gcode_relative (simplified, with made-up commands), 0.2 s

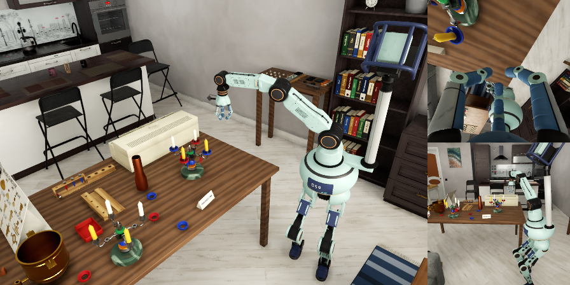R 68 -628 354, 0 -1 -100, -94 34 0, 28, tips 0 -22 146, 19 11 146, -19 11 146. Base. Camera 1532 320 1230, -70 -49 -52, -55 83 -6

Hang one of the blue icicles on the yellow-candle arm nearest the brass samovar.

G91 G1 X0.0 Y0.0 Z0.0 A0.0 B0.0 C0.0 S27.7
M100 (base) -55.2 -9.9 5.4
